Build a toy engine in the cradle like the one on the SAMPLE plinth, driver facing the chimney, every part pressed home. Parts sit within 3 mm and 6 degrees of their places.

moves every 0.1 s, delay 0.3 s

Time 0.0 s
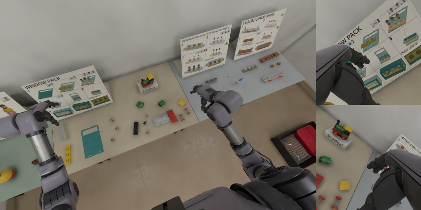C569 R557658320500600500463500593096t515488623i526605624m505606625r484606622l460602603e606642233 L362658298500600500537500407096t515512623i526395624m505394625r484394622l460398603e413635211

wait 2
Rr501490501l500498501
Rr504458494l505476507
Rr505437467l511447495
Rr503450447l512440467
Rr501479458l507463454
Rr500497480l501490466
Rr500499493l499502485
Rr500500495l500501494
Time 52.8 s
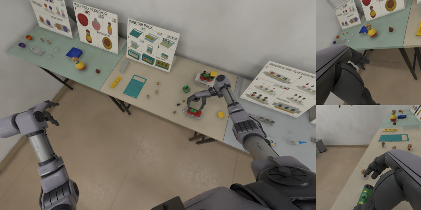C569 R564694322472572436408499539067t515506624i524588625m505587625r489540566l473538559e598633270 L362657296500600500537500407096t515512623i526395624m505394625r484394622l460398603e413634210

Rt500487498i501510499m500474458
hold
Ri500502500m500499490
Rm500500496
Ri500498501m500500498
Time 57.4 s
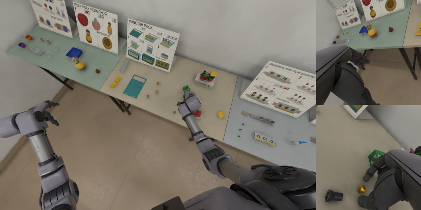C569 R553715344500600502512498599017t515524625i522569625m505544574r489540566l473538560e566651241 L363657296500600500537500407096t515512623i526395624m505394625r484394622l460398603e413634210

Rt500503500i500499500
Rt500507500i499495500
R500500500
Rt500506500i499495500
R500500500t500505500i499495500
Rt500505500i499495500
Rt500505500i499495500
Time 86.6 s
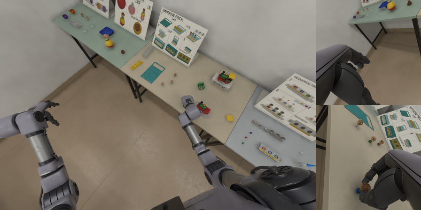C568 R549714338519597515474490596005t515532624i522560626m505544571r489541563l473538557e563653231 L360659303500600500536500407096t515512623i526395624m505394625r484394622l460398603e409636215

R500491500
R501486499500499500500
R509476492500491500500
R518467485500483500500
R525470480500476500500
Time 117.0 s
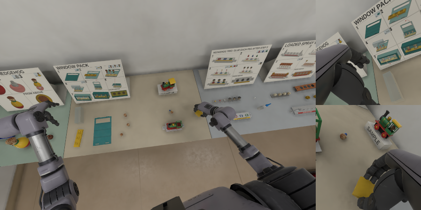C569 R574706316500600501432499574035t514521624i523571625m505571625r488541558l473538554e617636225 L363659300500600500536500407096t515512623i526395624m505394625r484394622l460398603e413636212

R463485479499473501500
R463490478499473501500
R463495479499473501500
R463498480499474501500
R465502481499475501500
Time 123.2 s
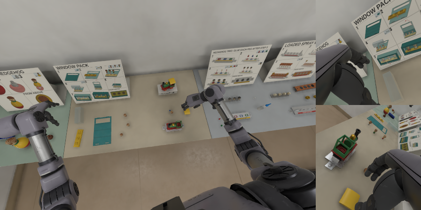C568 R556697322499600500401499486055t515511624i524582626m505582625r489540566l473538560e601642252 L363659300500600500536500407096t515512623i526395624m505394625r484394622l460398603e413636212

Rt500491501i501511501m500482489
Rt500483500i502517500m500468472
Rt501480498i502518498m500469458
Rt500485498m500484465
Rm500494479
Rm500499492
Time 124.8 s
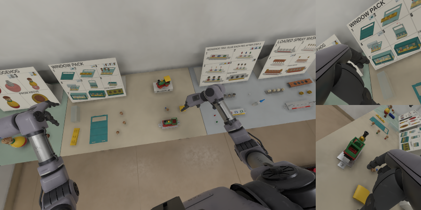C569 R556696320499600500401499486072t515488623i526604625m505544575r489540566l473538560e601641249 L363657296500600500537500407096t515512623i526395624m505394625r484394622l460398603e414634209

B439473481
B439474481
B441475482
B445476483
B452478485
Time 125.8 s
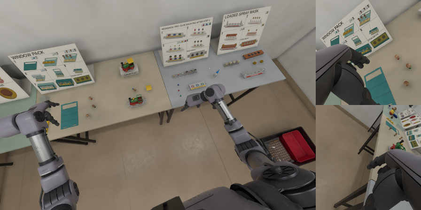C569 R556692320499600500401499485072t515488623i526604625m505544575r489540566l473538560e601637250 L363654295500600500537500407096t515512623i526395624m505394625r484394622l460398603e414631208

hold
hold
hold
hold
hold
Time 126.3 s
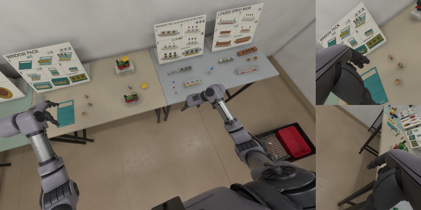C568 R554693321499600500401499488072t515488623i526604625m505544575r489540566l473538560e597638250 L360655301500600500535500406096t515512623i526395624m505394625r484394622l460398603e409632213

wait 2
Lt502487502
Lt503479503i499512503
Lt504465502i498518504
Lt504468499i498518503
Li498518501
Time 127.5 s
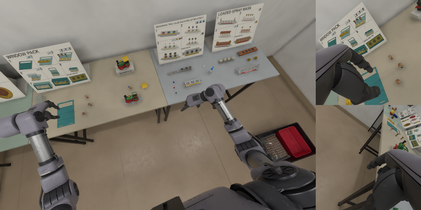C568 R554693321499600500401499488072t515488623i526604625m505544575r489540566l473538560e597638249 L361655301500600500535500406046t520469625i523423628m505394625r484394622l460398603e409632213

hold
hold
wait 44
R487495505496507499500t500505502i500497501 L511500510502501496500
R472491511492515498500t500509501i499492501 L522500521504501492500
R460492516489520499500t500512501i499489501 L531500528505501490500
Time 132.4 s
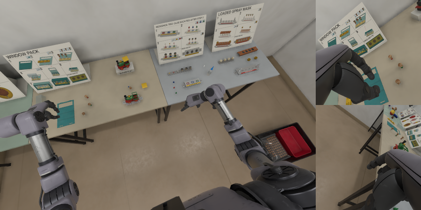C568 R554693321499600500401499488072t515488623i526604625m505544575r489540566l473538560e597638249 L361655301500600500535500406037t521468624i522439625m505394625r484394622l460398603e409632213

R455495517487523499500t500511500i499489500 L536500530506502489500
R454496517486524500500t500509501i499490500 L540503530506502488500
R453497518486525502500t500504499i499490500 L541503530506502489500
R454499518487525503500t500502498i500495500 L542505528506501489500
R455500517487525504500t500505499i500496500 L542507525505501489500
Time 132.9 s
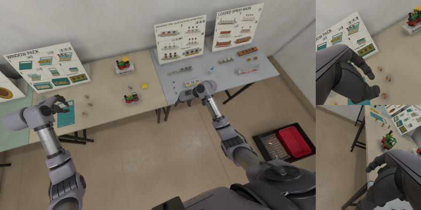C568 R539690326499599484401501516054t515499626i525593626m505544575r489540566l473538560e581643255 L374655312514599506533501406037t521468624i522439625m505394625r484394622l460398603e415633220

R454500516487525506500t500502500i500495500m500500499 L543510524505501489500
R456501517488525507500t500516500i498481498m500500497r500500498l500500498 L542511524505500490500
R456502516489525508500t500501500i500501500m500499500r500500501l500500499 L544515522504500490500
R456503516490525509500t500501500r500500501l500500501 L543518521503501491500
R455504515491526510500t500496500m500500501l500500501 L542522519503501491500
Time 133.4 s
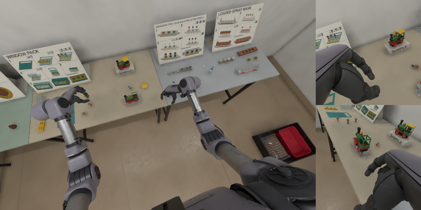C568 R513689335479591463419505558041t515507624i524582626m505544575r489540566l473538560e560643262 L397658327534593515531504405037t521468624i522439625m505394625r484394622l460398603e428635228

R457504515492525510500i500503500 L541523517504500492500
R456506514493525511500 L541526515503500492500
R457508514494525512500 L539528515503500492500
R461510511496523512500 L537530514503500493500
R467512509497520510500 L537533512502500493500
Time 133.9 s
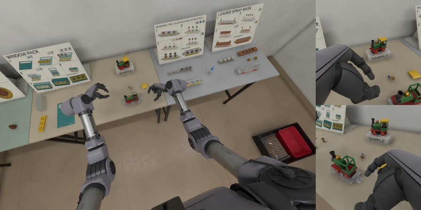C568 R488690345447576464452509587037t515511625i524583626m505544574r489540566l473538560e545641263 L422668338550584521531505405037t521468624i522439625m505394625r484394622l460398603e442637233

R481510506499512506500 L533531510502500494500
R492506503500505502500 L527527509501500496500
R499503501 L517518505501499497500
R501502500500501500500 L507508502
L501503500500500500500
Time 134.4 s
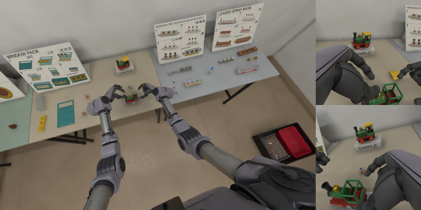C568 R468694351424562481484510598038t515511625i524583626m505544574r489540566l473538560e534638263 L442684345561576523531504405037t521468624i522439625m505394625r484394622l460398603e451635237

hold
hold
R500500500
Lt498514500i500502500
Lt500499500
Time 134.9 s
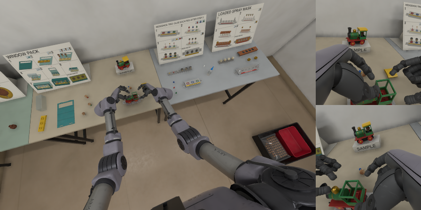C568 R468695352423561483486510598038t515511625i524583626m505544574r489540566l473538560e533638263 L447689346563574524532504405037t521468624i522439625m505394625r484394622l460398603e452634238

Lt501494500i500502500
hold
hold
hold
hold
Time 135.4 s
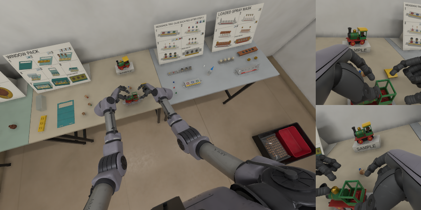C568 R468695351423561483486510598038t515511625i524583626m505544574r489540566l473538560e533638263 L447689346563574524532504405036t521468625i521441625m505394625r484394622l460398603e452634238

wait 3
R494509498 L502506501500502500500
R488517497501500500500 L504512502500504500500
R485517497 L503513502499504500500
R487515496 L502512501
R490512497 L501511500500500500500
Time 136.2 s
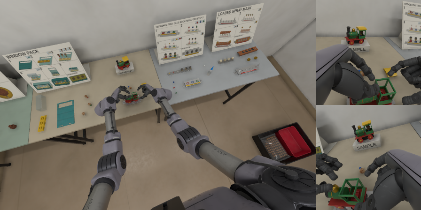C568 R466698351423561483486510598038t515511625i524583626m505544574r489540566l473538560e533637263 L448691346563574523530504405033t521465625i521442625m505394625r484394622l460398603e452634239

R494508498 L500509499
R496505499 L500506499
L500504500
R499501500
hold
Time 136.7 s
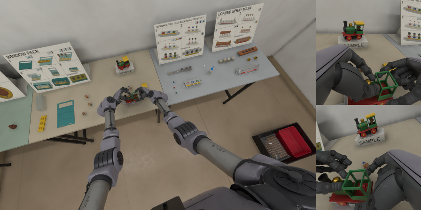C568 R461704350423562483486509599038t515511625i524583626m505544574r489540566l473538560e529633268 L448697346564574521527504404033t521465625i521442625m505394625r484394622l460398603e449631243

hold
hold
L500502500
L501504500
L502506501
L502507501t500498499
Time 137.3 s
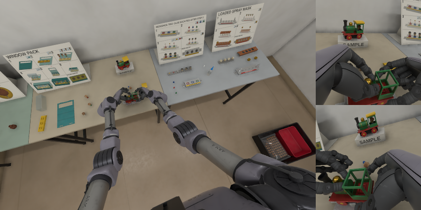C568 R460705350423562483486509599038t515511625i524583626m505544574r489540566l473538560e529632269 L448698346564574521528504404033t521465625i521442625m505394625r484394622l460398603e449630243

L503509500t500496498
L505511499t499494497
L506513499t498492497
L507513498t498487496i500502499
L508514498t497481494
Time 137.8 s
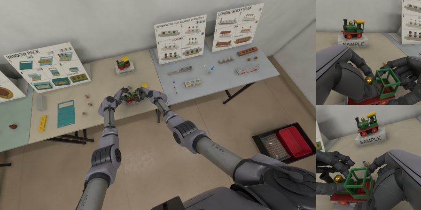C568 R460705349423562483486509599038t515511625i524583626m505544574r489540566l473538560e529632269 L448699347564574521527504404034t525467624i521441626m505394625r484394622l460398603e448628245

hold
L509513498
hold
L510512498t492497502i500504499
Lt492492502i499507499
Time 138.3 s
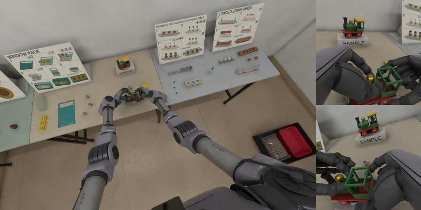C568 R460705349423561483486509599038t515511625i524583626m505544574r489540566l473538560e529632269 L448700347565573521527503404036t529467623i522439626m505394625r484394622l460398603e446626248

Lt493488500i499510498
L512514496t494482498i499511498
L513515494t494481496i499511497
L514516492i499511496
L514516492
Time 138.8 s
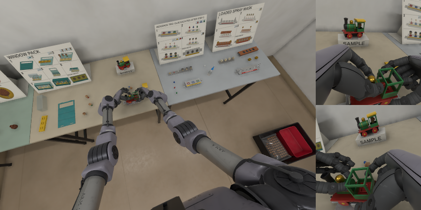C568 R460705350423561483486509599038t515511625i524583626m505544574r489540566l473538560e529632269 L447700348565573521527503404035t529468625i521441626m505394625r484394622l460398603e445626248

L514516492
L514516493
L514517494i500505498
L514517494
L514518494
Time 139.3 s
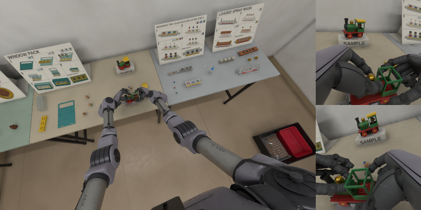C568 R460705350423561483486509599038t515511625i524583626m505544574r489540566l473538560e529632269 L447700346564573522527504404033t530464625i522437627m505394625r484394622l460398603e447628245

hold
Li499506498
hold
hold
L514517495
L514516493
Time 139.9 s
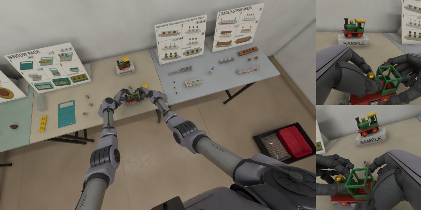C568 R460705350423561483486509599038t515511625i524583626m505544574r489540566l473538560e529632269 L448701346565573522527505404033t531462624i522434627m505394625r484394622l460398603e447629245

L514516492
L514516491
L513517492
L513517493
L513518493
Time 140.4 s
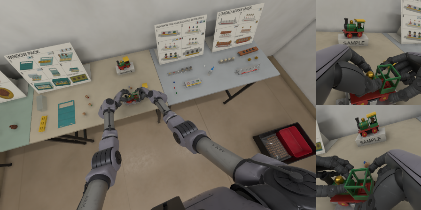C568 R460705350423561483486509599038t515511625i524583626m505544574r489540566l473538560e529632269 L448701345564573522527505404031t530459624i522431627m505394625r484394622l460398603e448630243

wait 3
Rt500503500i500497500
Rt500505500i500495500 L513519493
hold
Ri500495500
Rt500503500i500495500
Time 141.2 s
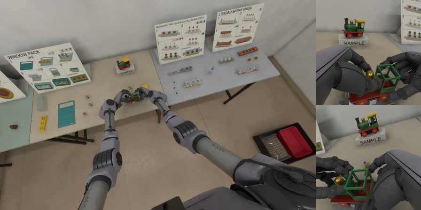C568 R460705350423561483486509599035t515512625i524581626m505544574r489540566l473538560e529632269 L448701345564573523528506404031t530458623i522430627m505394625r484394622l460398603e448631242

Ri500495500
Rt500504500i500494500
Rt500505500i500494500
Rt500505500i500494500
Rt500501499i500498499
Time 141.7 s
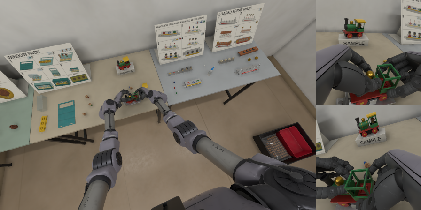C568 R460705350423561483486509599026t515517625i523573626m505544574r489540566l473538560e529632269 L448701345564573523528506404031t530458623i522430627m505394625r484394622l460398603e448631242

Rt501516496i499484495m500500499r500500498l500500499
Rt503532490i498470488m500500497r500500497l500500497
Rt504541484i496460480r500500497
Ri497461481m500500497r500500497l500500497
Rt505541484m500500497r500500497l500500498
Ri497461480m500500497r500500497l500500498
Rt506540484m500500497r500500497l500500498
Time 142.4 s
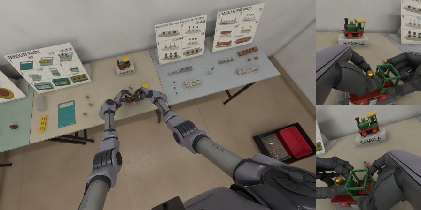C568 R459705350423561483486510599020t514521624i522569625m505544572r489540564l473538557e529632269 L448701345564573523528506404031t530458623i522430627m505394625r484394622l460398603e448631242

hold
Rm500500497r500501497l500501498
R504500500
R504499500m500500497l500501498
R503497501r500501499
R503496501
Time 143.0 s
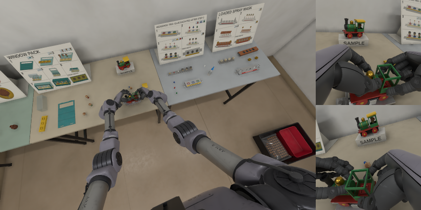C568 R459705350423561483486510599020t514522624i522569625m505544566r488541558l473538553e529632269 L448701345564573523528506404031t530458623i522430627m505394625r484394622l460398603e448631242

R503495502m500501499r500501499l500501499
R503494503
R503493503
R502493504
R502492504
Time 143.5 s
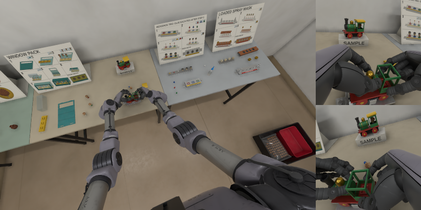C568 R459704350423562483486510599020t513522624i522569625m505544563r488542556l472539551e529632269 L448701345564573523528506404031t530458623i522430627m505394625r484394622l460398603e448631242

R502491504
R504496502
R505503497
R504501498
R503499499
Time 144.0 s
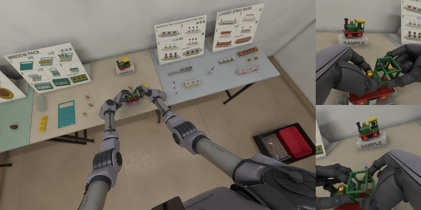C568 R459701352423561484486509599019t510522624i522568625m505545563r488542556l472540551e528632268 L448701345564573523528506404031t530458623i522430627m505394625r484394622l460398603e448631242

hold
hold
hold
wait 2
R505502498
R506502498
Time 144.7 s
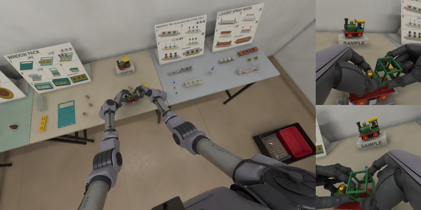C568 R459700351423561483486509599019t510522624i522568625m505545563r488542556l472540551e528633268 L448701345564573523528506404031t531458623i523430627m505394625r484394622l460398603e448631242

hold
R504501499
hold
Rt511541484r500501500
R504500499 L512516494
R506499500 L510510497
R509497500 L508503499
R511495501 L505497502
